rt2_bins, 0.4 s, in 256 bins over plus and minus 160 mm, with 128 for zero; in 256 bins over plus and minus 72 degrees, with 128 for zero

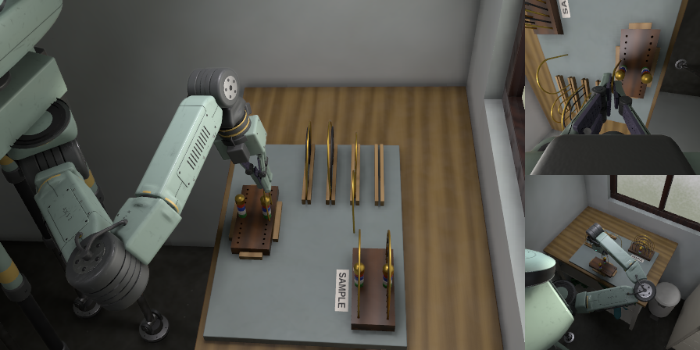R 578 174 153, 24 9 -97, -91 -33 -25, 3. Base. Camera 1046 -574 1126, -36 57 -74, 90 43 -10

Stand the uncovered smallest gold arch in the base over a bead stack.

0 127 128 125 128 128 127 255 128 128 128
